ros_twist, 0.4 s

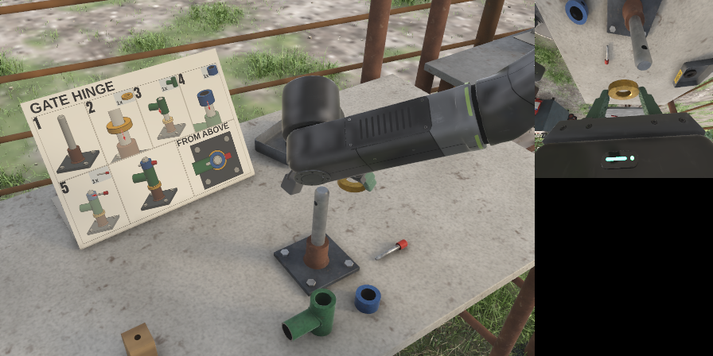R 586 -37 212, -12 -56 -82, 98 -21 0, 54. Camera 363 615 742, 40 -67 -62, -86 -52 0

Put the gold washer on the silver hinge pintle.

twist: {linear: {x: 0.086, y: 0.081, z: 0.014}, angular: {x: 0.00, y: 0.00, z: 0.00}}
gripper: {position: 0.044}
